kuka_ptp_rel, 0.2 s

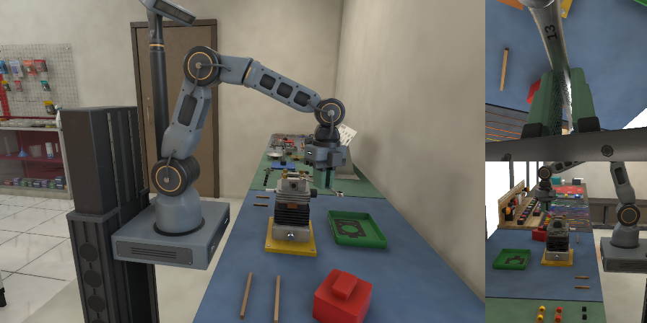R joints 1 12 103 0 65 -123, 481 -12 226, 0 -1 -100, 85 52 0, 12. Torso joints 520. Base. Camera 382 -715 456, -16 96 -25, 99 17 1

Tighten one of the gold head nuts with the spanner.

PTP_REL {A1 -0.33, A2 -0.69, A3 0.75, A4 -0.01, A5 -0.09, A6 0.86}
GRIP(0.2)
